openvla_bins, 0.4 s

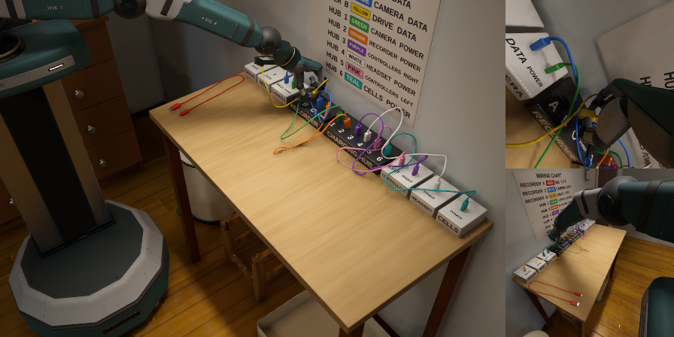R 182 -207 1432, 30 88 38, 79 -45 41, 5, tips 17 32 107, 18 59 109, 6 45 62. Base. Camera 897, -5 -73 -68

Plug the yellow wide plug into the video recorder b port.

130 134 132 145 142 140 0 129 127 128 128 129 129 128 127 130 128 128 128
